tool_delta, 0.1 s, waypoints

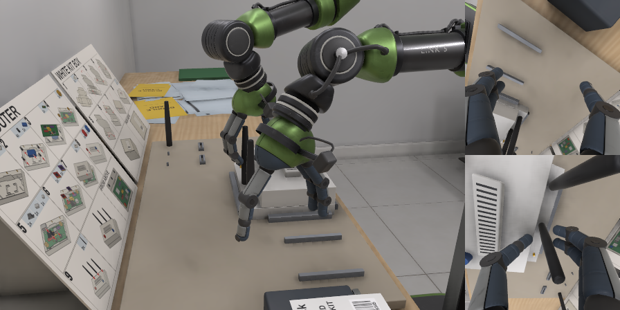R 27 333 817, -11 99 -5, -89 -12 -44, 32, tips 0 -24 145, 12 25 146, -12 24 146. L 70 327 558, 0 100 0, -86 0 -52, 122, tips 0 70 145, 12 -69 146, -12 -69 146. Base. Camera 435, -1 38 93, 100 1 0

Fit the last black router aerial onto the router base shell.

R496507438463503498501t500500500i500500500m500500500 L500499500500501499501t500500500i500500501m500499500 B500500500
